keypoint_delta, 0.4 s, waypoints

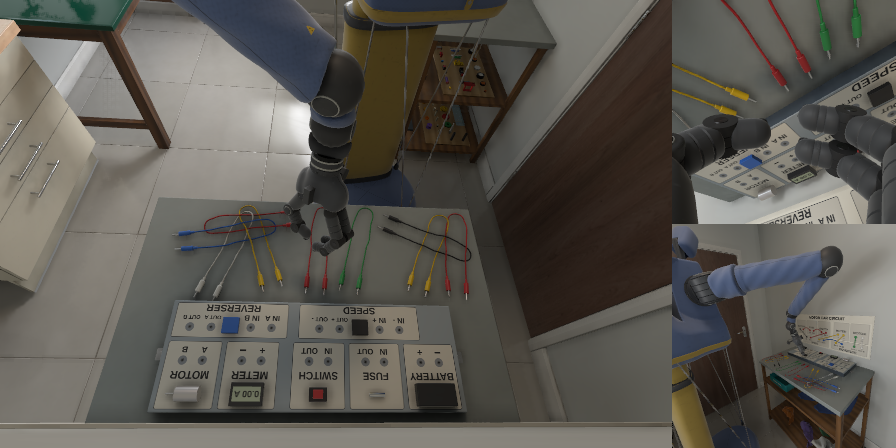R 0 645 341, -10 93 -36, 79 -15 -60, 20, tips 0 -22 158, 15 20 160, -15 20 160. Base. Camera 793, 7 86 51, 100 -8 0

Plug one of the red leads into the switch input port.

R495618482497502503505500499t500500500i500500500m500500500
